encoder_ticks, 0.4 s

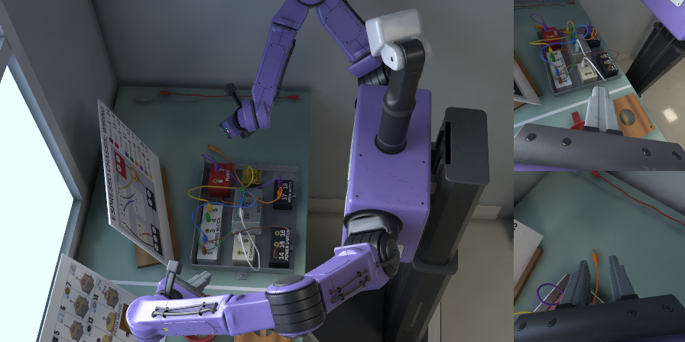R joints 133 32 38 129 -86 -83 -26, 476 -217 144, 49 -37 -79, -60 -80 0, 29. L joints 148 43 1 93 38 -104 84, 427 292 238, -35 -74 -57, -91 42 0, 0. Torso joints 702. Base. Camera 164 906 1624, 11 -55 -83, -99 -15 -3
3564,2411,2477,3514,1064,1102,1752,29,3734,2540,2064,3107,2476,859,3007,0,702,0,0,2048

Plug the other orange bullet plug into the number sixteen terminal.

3431,2445,2395,3498,639,1175,1734,29,3735,2540,2064,3107,2476,858,3007,0,702,0,0,2048
